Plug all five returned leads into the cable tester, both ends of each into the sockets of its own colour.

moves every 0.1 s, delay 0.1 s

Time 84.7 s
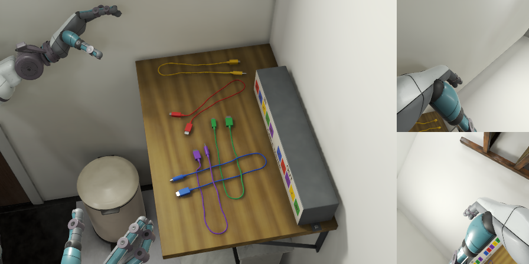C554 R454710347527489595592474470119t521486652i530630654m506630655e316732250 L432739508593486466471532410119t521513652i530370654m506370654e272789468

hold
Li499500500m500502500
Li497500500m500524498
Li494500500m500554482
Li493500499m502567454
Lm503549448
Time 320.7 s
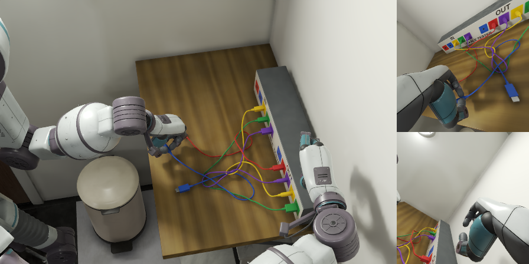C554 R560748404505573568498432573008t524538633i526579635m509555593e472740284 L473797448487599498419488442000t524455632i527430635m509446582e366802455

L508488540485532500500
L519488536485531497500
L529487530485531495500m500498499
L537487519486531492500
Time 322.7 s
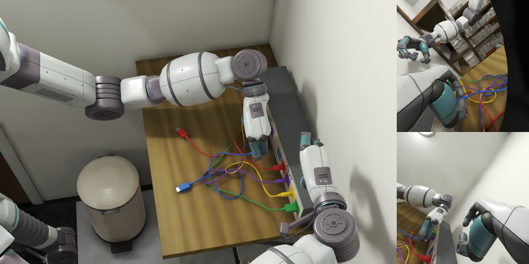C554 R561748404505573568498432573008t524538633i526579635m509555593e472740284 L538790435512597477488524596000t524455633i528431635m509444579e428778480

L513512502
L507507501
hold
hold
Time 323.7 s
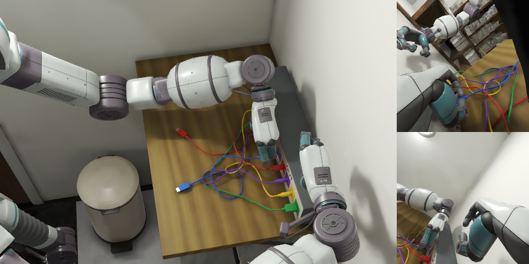C554 R560748404505573568498432573008t524538633i526579635m509555593e472740284 L543795436512597477488525596000t524455633i528431635m509444579e432776479

hold
hold
L505501501495503501500
L510501502491507502500e516487501
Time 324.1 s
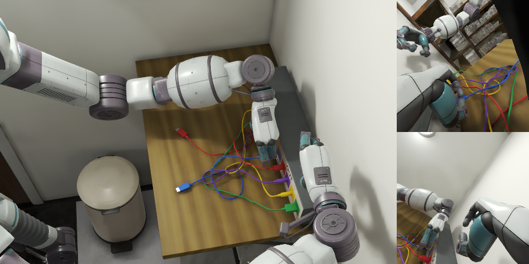C554 R560748404505573568498432573008t524538633i526579635m509555593e472740284 L543795436512596476489525596000t525455633i528431635m509444579e432776479

L510501502492506502500e515486506
L507501502497502501500e508490509
L504502501e503495505
L504499501
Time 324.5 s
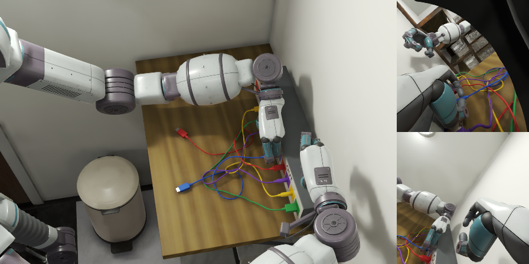C554 R561748404505573568498432573008t524538633i526579635m509555593e472740284 L546796436507594467494533594000t525455633i528431635m509444579e437771480

L503500500
L502502499
L502500499
L502498500
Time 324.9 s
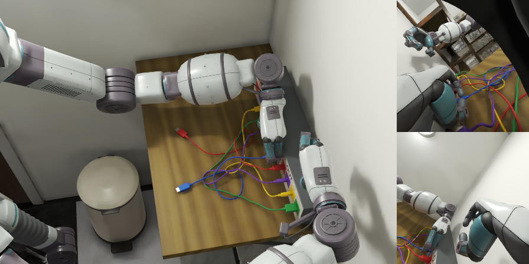C554 R560748404505573568498432573008t524538633i526579635m509555593e472740284 L547796436508594467493533594000t525456633i528431635m509444579e438770480

L501498502
L501500503
hold
L502500500i501508495
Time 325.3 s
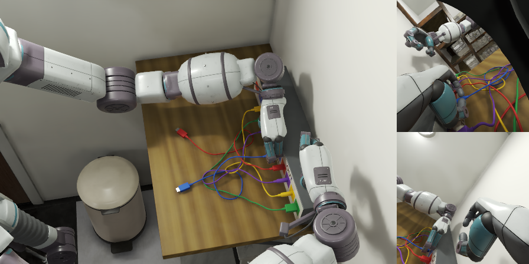C554 R560748404505573568498432573008t524538633i526579635m509555593e472740284 L547796436508594467494533594000t525456633i528431635m509444579e438770480

hold
L501500500
hold
hold
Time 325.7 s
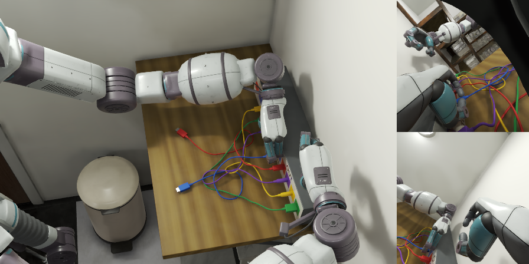C554 R560748404505573568498432573008t524538633i526579635m509555593e472740284 L547795436508594468494533594000t525456633i528431635m509444579e438770480

hold
L501498500500498497500
L501497499501496493500
L502496499502494490500
L502496500502493488500
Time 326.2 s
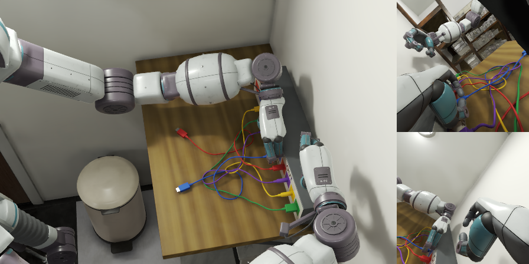C554 R560748404505573568498432573008t524538633i526579635m509555593e472740284 L548795436513594468493533594000t525456633i528431635m509444579e436772481

L501497500502492486500
L501499500502492485500
L501499500502492484500t500494497i501507495
L501499501502493486500
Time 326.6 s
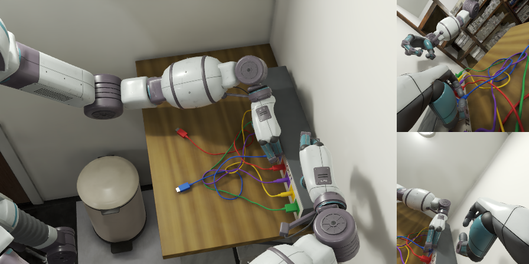C554 R560748404505573568498432573008t524538633i526579635m509555593e472740284 L549794436533590474489532594000t526457634i528431635m509444579e426779481

L500500500501495491500t500493497
L501500500t500492497
Lt500492496
hold
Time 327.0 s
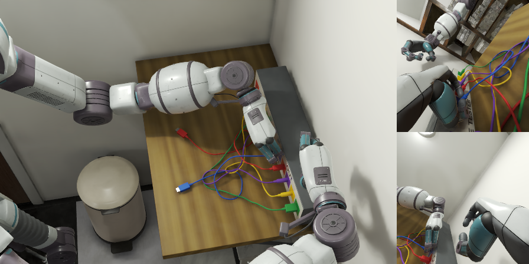C554 R560748404505573568498432573008t524538633i526579635m509555593e472740284 L550793436547585478486532594000t526457634i528431634m509444579e419783480

hold
Lt500494497i501505497
Lt500498499i500502499
L500500500t500501500i500499500
hold
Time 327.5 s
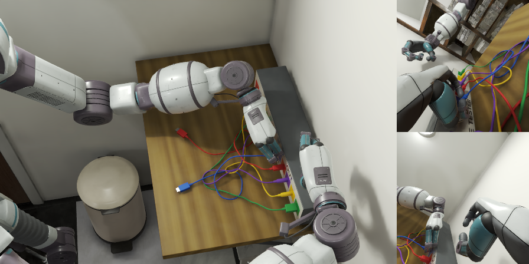C554 R560748404505573568498432573008t524538633i526579635m509555593e472740284 L550793436547585478486532594000t526457634i528431634m509444579e419783480

Lt500502500
Lt500502500i500498500
Lt500503500i499495501m500501503
Lt499501500i499495501m500501507
Lt499500499i499496501m500500507
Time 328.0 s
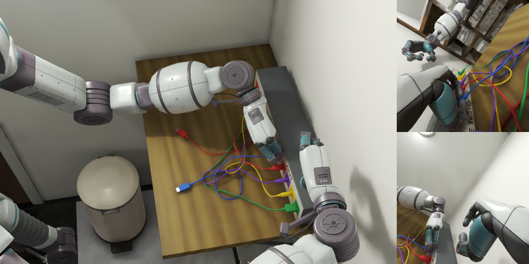C554 R560748404505573568498432573008t524538633i526579635m509555593e472740284 L550793436547585478486532594003t526460634i528429634m509444579e419783480

Lm500500508
Lm500500507
Lm500501506
L499500500
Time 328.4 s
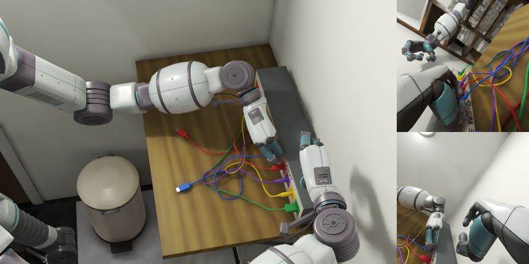C554 R560748404505573568498432573008t524538633i526579635m509555593e472740284 L550793436547585478486532594005t525460633i527425635m509445589e419783480

L496501499501500500500
L492502498502500500500
L489503497502499500500
L488503497502499501500
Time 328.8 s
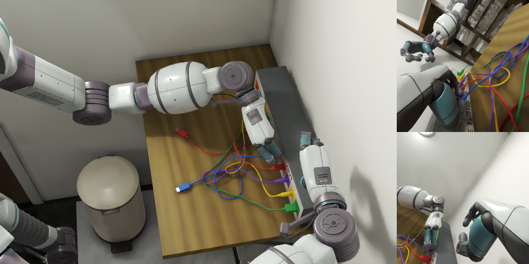C554 R560748404505573568498432573008t524538633i526579635m509555593e472740284 L548794436547586480486530594004t525460633i527425635m509446592e416784480

L490503497
L493502498501499500500
L496502499
hold
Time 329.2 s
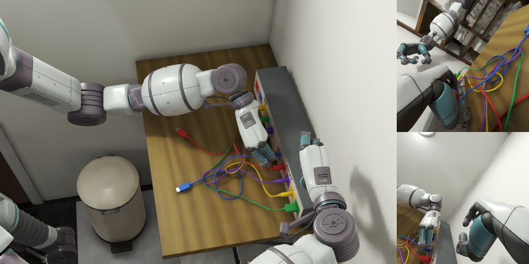C554 R560748404505573568498432573008t524538633i526579635m509555593e472740284 L544795435547586482484528595004t525460633i527425635m509446592e413786480

hold
hold
L500499501501501500500t500498500i500501500
Lt499495500i500505500
hold
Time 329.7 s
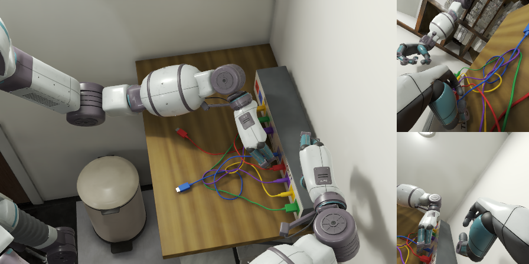C554 R560748404505573568498432573008t524538633i526579635m509555593e472740284 L544795435547586482485528595004t525460633i527425635m509446592e413785481

L501500500t499496500i500505500
L503500500t500497500i500505500
L505499501t500497500i500505500
L506500501t500497500i501504500
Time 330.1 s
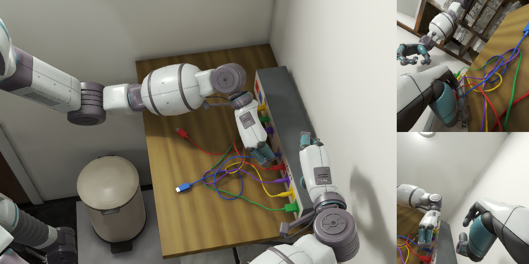C554 R560748404505573568498432573008t524538633i526579635m509555593e472740284 L544795435547586482485527595000t525454633i527431636m509446592e414785481

L507500501t499501500i500501500
L508500501t499493496i502508495m500500499
L509499502t500485492i503515491m500501496
L511499503t501479488i504519487
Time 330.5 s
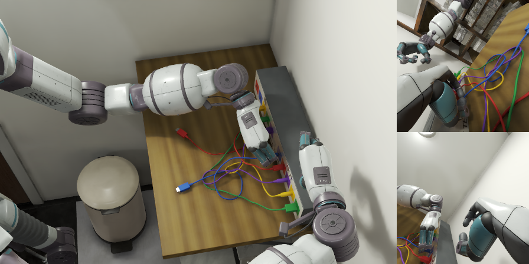C554 R560748404505573568498432573008t524538633i526579635m509555593e472740284 L545795435547587482485527595000t527455633i528433635m509446592e415784481

L510501502i504519488m500500496
L510501503m500500496
Lm500500496
Lt500480489m500500496
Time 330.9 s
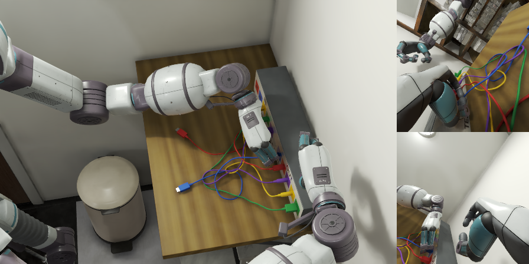C554 R560748404505573568498432573008t524538633i526579635m509555593e472740284 L546794435547587482486527595000t528454633i528433635m509446587e417784481

hold
R501503500t500497500i500502500 L508501504i504518489m500500497
R493505500t500496500i500503500 L504501502t499486492i503512492m500500501
R482508499 L500500500t497497497i500500498m500500506
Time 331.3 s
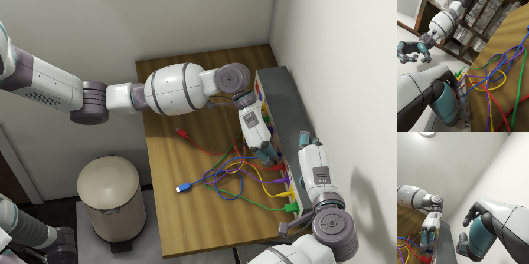C554 R559748404505573568498432573010t524537633i526580635m509555593e471740283 L546794435547586482486527595000t528454633i528433635m509446583e416784481

R470511498 L498500500t497505500i499491500m500500508
R462511496500499500500e481506477 L497498500t497507501i499490501
R461511498497491499500 L497494499t497508502i499490502m500499504
R465510499494481497500 L497491500t498505501i500496501m500500503
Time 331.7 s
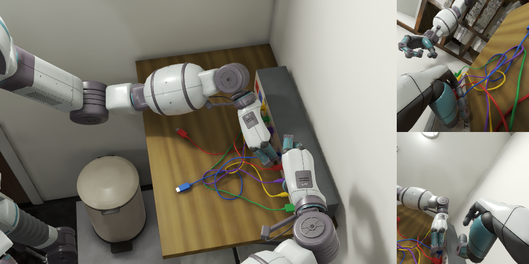C554 R546752403504574568497432574013t524534633i526582635m509555593e465742275 L546794435547586482485527595002t525458633i527425635m509446590e416784481

R471510502492473495500 L493489505t499501500i499500500m500500502e498501502
R474510503490469494500 L489486512500499501500i500501500
R474509505490467493500e529485531 L483482522500495500500i500501500
R473508505491466491500e528484533 L480479532500490498500
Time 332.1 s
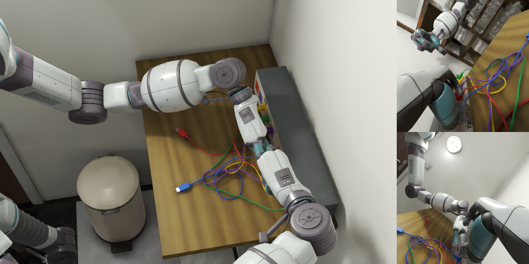C554 R534757403489580559469441574013t524534633i526582635m509555593e470740281 L543789437547587483485527595006t524461633i526423635m509446593e414785482

R472509505493466490500e525487534 L477480539499486496500
R473510505494466489500e522489534 L478481543499483495500
R474511506495467489500e520490533 L479483545500482495500
R474512507496467489500e517491533 L481484545501482496500
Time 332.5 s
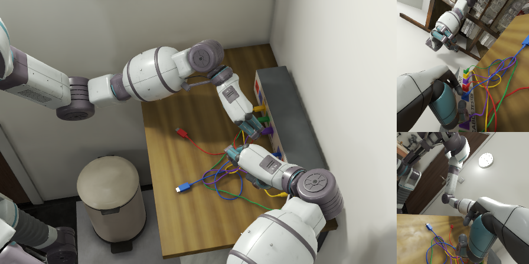C554 R522761405477588543430455555013t524534633i526582635m509555593e480736293 L535781453553584492469529590005t524460633i527423635m509446593e401788488

R474512507497467488500e515492532 L481485545501482496500
R475511508499466488500e514491530 L481485545501481496500
R475512509501466488500e516481524 L481487546501481496500
R476514510502467488500e519468519 L481487546501482496500
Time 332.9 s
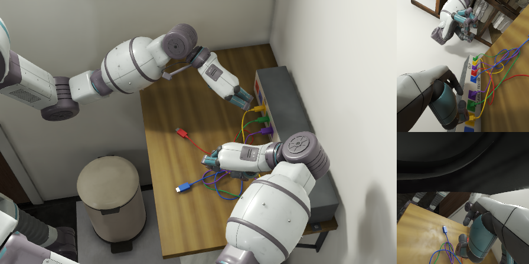C554 R512766407476593529406470518013t524534633i526582635m509555593e486733304 L527774472558581507448531580005t524460633i527423635m509446593e388790490

R477513509504467489500e519462517 L482486546502482496500e479506493
R477516509505467490500e516467518 L482488546502481496500e482507490
R477518508507468491500e513474517 L483489546502481497500e486507489
R479517508508468492500e511475516 L483488546502481497500e490505489
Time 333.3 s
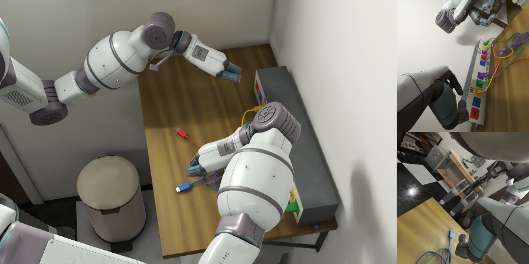C554 R502773411479595524405487471013t524534633i526582635m509555593e493720311 L520768493559577524431533564005t524460633i527423635m509446593e379793488

R481519507509468493500e507484515 L483488546502481497500e493505488
R482521506510468494500e503497513 L483489545502482497500e496505488
R484523504510468495500e500506510 L485490540502484498500e500504490
R487524504510470496500e499508508 L488492534503486499500e502503491
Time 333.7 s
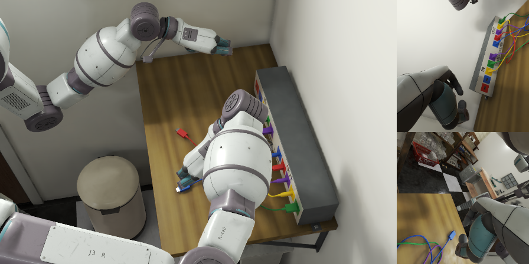C554 R493781414478594526428503430013t524534633i526582635m509555593e496714317 L513763513554574540418536545005t524460633i527423635m509446593e375794484

R492524503507480498500 L491493526502490499500
R496522502503491499500 L494496518502493500500
R498513501 L497499509
R499505500 L500500503
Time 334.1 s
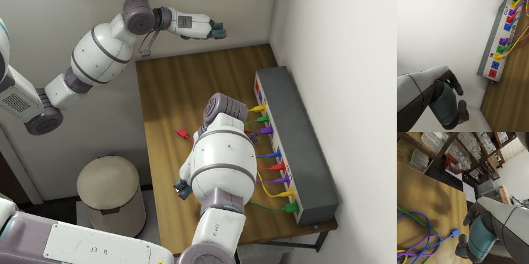C554 R489791416473592528453513413013t524534633i526582635m509555593e495718320 L509760525548572549413536533005t524460633i527423635m509446593e375795482

R500500500 L500500500500500500500
hold
R500501500501500500500
R500507501502500500500
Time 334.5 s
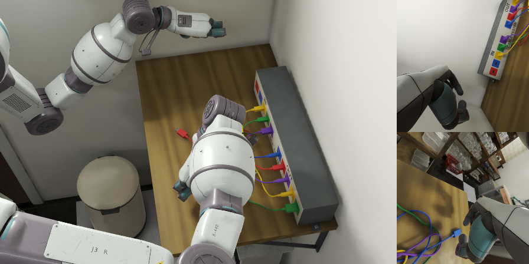C554 R489792416474592528453513413013t524534633i526582635m509555593e495718320 L508760526548572550412536532005t524460633i527423635m509446593e376795482

R500513501504499500500
R500517502504498501500
R500516501504499501500
R499514501
